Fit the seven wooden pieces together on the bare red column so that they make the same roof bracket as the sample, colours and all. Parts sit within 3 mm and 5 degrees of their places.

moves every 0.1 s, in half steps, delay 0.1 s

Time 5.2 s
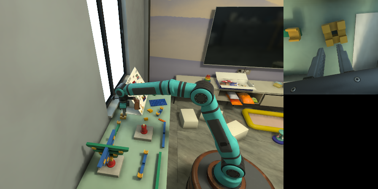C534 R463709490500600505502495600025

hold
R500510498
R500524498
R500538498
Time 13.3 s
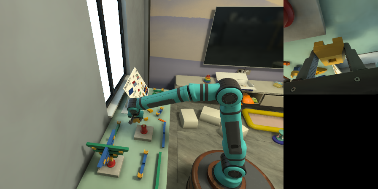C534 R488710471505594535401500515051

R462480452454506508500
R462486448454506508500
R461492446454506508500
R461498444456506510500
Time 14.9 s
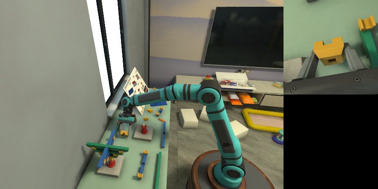C534 R466717439486578438402500522051

R502504496500500500500
hold
hold
hold
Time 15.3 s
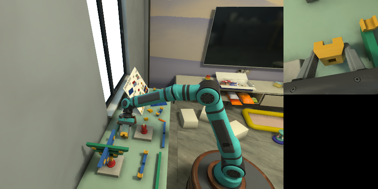C534 R466718438486577438402500521051

R500500500
R500502500
hold
R502500500500500500521
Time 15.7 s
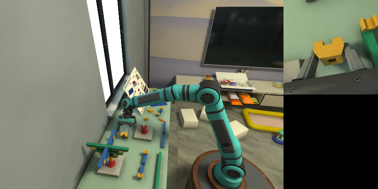C534 R466718438486577438402500521051

hold
hold
hold
R502496498
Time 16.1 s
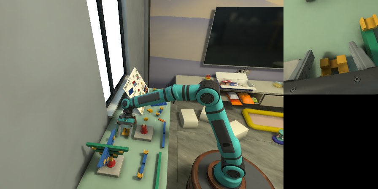C534 R466718439486577438402500522072

R502494498504500500500
R502488500510500498500
R502480504520500496500
R502472506528500494500
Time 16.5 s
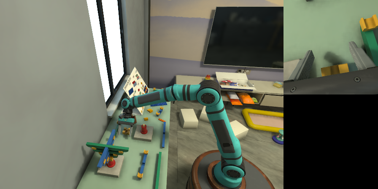C534 R466717439487581442402500522072

R504468510534500492500
R506468516538500492500
R506472524542500492500
R506474528542500492500
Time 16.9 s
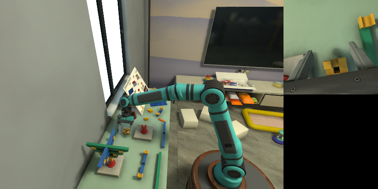C534 R467713441491590458402500522072

R508478532542500492500
R510480536542500492500
R510486536540500492500
R508488532538500492500
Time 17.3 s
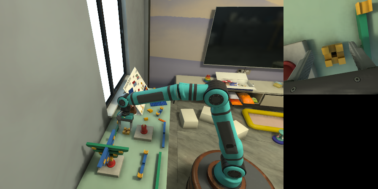C534 R468709448497599485402500521072

R506494526530500494500
R504496518520500496500
R504496508510500498500
hold
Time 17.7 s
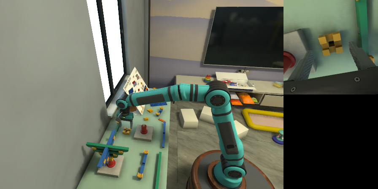C534 R469709451499600499402500522072

hold
R502498500
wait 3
R502498500
R502498502
hold
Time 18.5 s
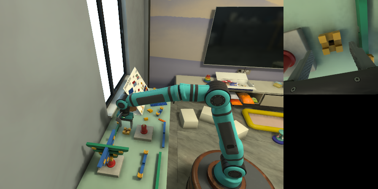C534 R469709451500600500402500522072

hold
hold
R502514502
R502532504
R502550504
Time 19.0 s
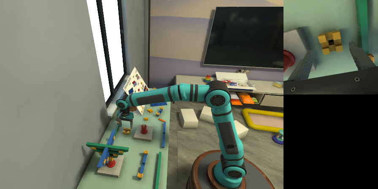C534 R469710452500600500402500522072

R502556502
R502552500
R500540500
R502528500
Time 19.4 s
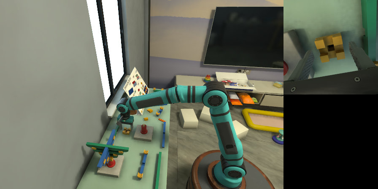C534 R469719452500600500402500522072

R502516500
hold
hold
hold
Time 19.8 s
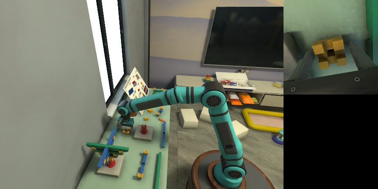C534 R469723452500600500402500522072

R502498500500500500470
hold
hold
hold
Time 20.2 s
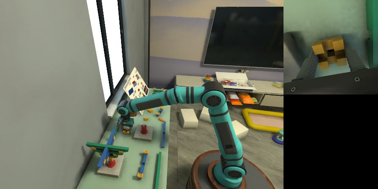C534 R469723452500600500402500522051

R502494500
R502482500
R502460500
R504426498
R510398498
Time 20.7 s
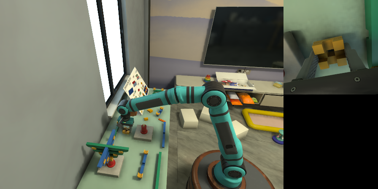C534 R469719453500600500402500522051

R530380496
R556380493
R586396489500498500500
R608418487
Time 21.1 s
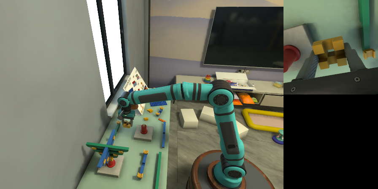C534 R474702452500600500402500522051

R620456487500496498500
R620488487
R600514489500496498500
R572524493
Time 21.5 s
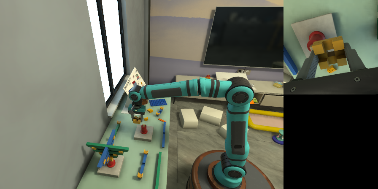C534 R493692450500600500402500520051

R538522496
R516514498
hold
hold
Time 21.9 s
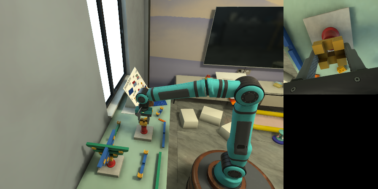C534 R502696449500600500402500519051

hold
hold
R500502498
R500506498
R500508498
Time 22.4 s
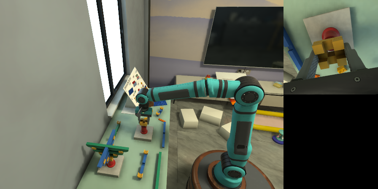C534 R502697449500600500402500519051

R500508500
R502508500
R502508500
R502508500
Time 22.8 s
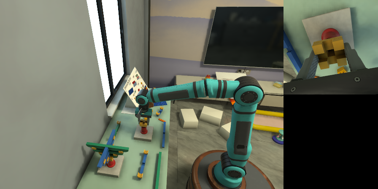C534 R502699449500600500402500519051

R502508500
R502510500
R502508498
R502508498
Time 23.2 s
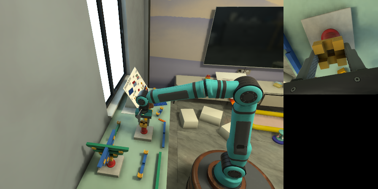C534 R502701449500600500402500519051

hold
R500502500
hold
hold
R502500500500500500515
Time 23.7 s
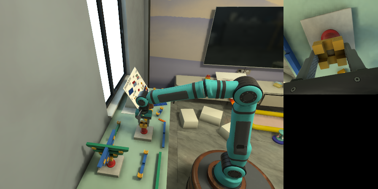C534 R502702449500600500402500519051

hold
hold
hold
R502490500
R502476500
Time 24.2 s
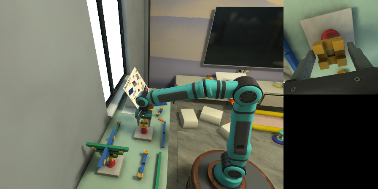C534 R502702449500600500402500519066

R502454500
R504432502
R512426516500502500500
R524436536500504500500
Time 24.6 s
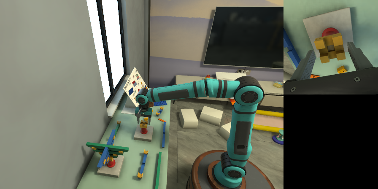C534 R502696449500600500402500519066

R539458560500508500500
R553480584500512500500
R563492599500516500470
R569496607500518500500
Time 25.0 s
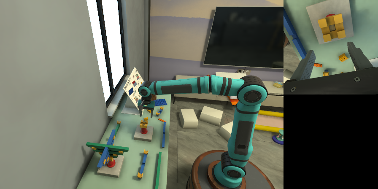C534 R508687458500600500403500523066

R569500609502518500500
R569504609502516500500
R569516607502516500500
R567530605502516500500
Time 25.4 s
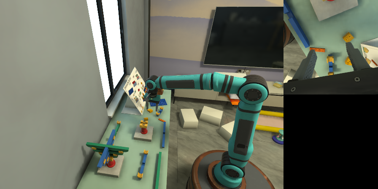C534 R519687477500600499406500533050

R563548599502516500500
R559564593502514498500
R557570589502514500500
R555572585502514500500
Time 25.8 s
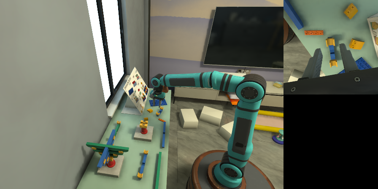C534 R530695495499600499409500542036

R549562574502512500500
R537548556502508498500
R524528534
R512514516502502500500
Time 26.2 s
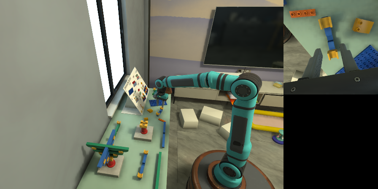C534 R538706509500600499412500548036

hold
hold
hold
hold
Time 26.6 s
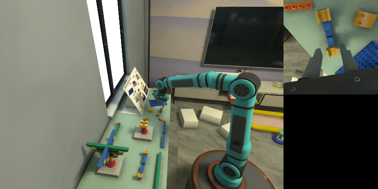C534 R540708511500600500413500549036

hold
R500496498
R500496496
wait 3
R500512498
R500528496
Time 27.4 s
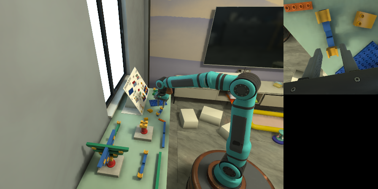C534 R540708511500600500413500549036

R500546496
R502552496
R502548498
R502538498
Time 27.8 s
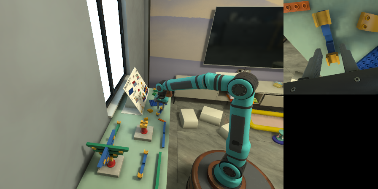C534 R540718510500600500413500549036

R502526498
R502514498
R500504498
R500500498
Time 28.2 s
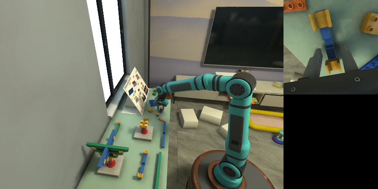C534 R540721510500600500413500549036

hold
hold
hold
R502496498500502500472
hold
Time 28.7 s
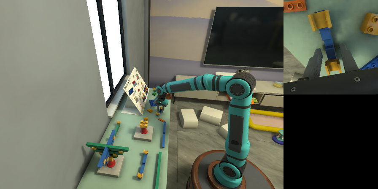C534 R540722510500600500413500549033

hold
hold
R500490498
R500478498
R500454498
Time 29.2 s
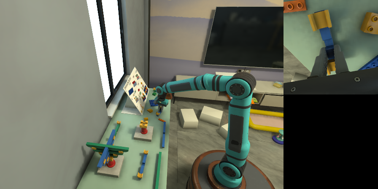C534 R540721510500600500413500550015

R500424498
R496400488500498500500
R488388474500496500500
R476388456500492500500
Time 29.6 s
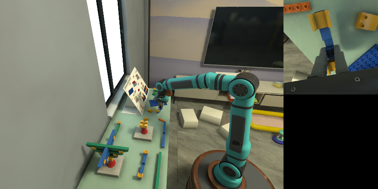C534 R539708510500600500413500549015

R463394442500490500500
R455406428500488500500
R447420416500486500500
R441438407498484500500
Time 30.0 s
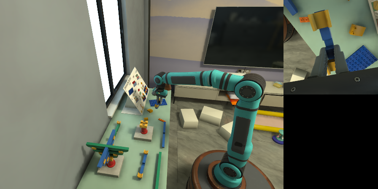C534 R534692501500600501411499545015

R437460399498484500500
R435478393498484500500
R433492391500482500500
R431498391500482502500
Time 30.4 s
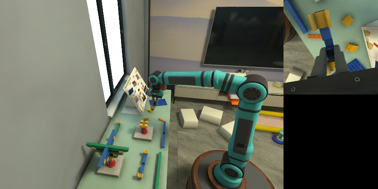C534 R523684484500600501407500536015

R431500391498482502500
R433510395498484502500
R437524401498484500500
R449532416498486500500
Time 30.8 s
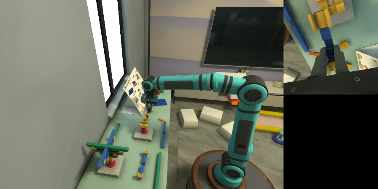C534 R511684466500600501403500526015

R463532440498490500500
R478526464500494502500
R490516482
R498508492
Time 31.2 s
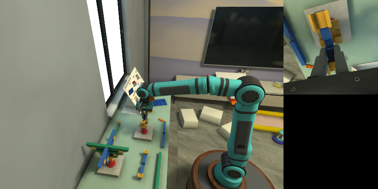C534 R503690453500600500402500519015

hold
hold
hold
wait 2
R502498502
